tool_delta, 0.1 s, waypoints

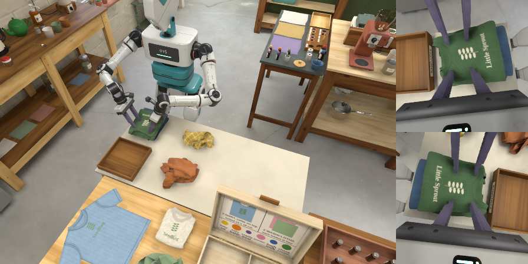R -383 1149 1043, 34 93 -16, -34 -3 -94, 50. L -277 1148 1008, -36 93 9, 34 3 94, 50. Base. Camera 2018, 0 76 64, 100 0 0

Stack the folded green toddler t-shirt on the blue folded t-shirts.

R500500500500500500500 L500500500500500500501 B500500500
